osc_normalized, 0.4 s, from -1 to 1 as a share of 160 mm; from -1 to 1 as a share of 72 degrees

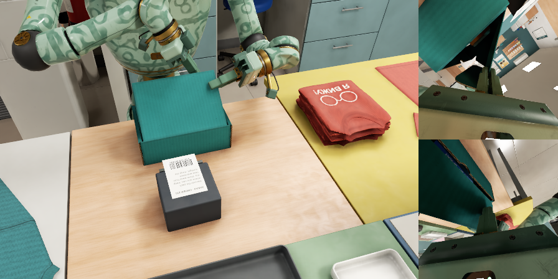R 406 68 145, 16 48 -87, -95 33 1, 0. L 468 97 145, 15 -97 -21, 61 -8 79, 5. Base. Camera 1191 -97 656, -71 18 -68, 25 97 -2

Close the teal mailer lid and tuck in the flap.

[0.009, -0.002, -0.003, 0.000, 0.000, 0.000, 1.00, 0.000, 0.000, 0.000, 0.000, 0.000, 0.000, 0.92, 0.000, 0.000, 0.000]
